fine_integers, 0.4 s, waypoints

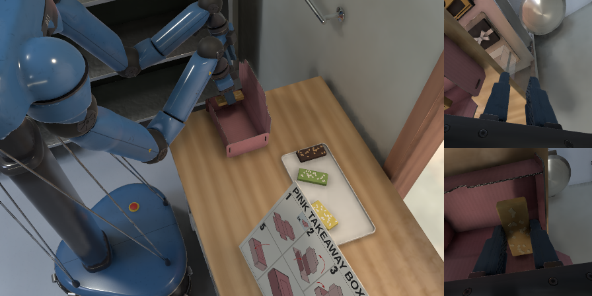R 514 33 109, 23 0 -97, 2 100 0, 33. L 576 181 111, 20 -20 -96, 72 69 0, 25. Base. Camera 187 -842 1178, 18 53 -83, 93 -36 -3
51353,3347,10908,292,29079,11,3314,57581,18116,11131,11249,26446,-1635,2463,0,0,0

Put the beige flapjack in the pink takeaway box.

51309,3257,3430,296,29108,-15,3104,57585,18105,11125,11250,26447,-1635,2463,16,15,7
